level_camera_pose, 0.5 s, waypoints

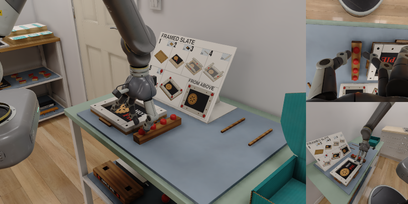R -59 479 843, -3 100 3, -64 -4 77, 32, tips 0 -29 176, 30 123 159, 0 27 178, -30 122 160. Base. Camera 563, -2 43 90, 100 4 0
R485620461497600503436496577032t500500500i500500500m500500500r500500500 B500500500

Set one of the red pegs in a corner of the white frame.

R485626461497600503436496577032i500502498r500504497
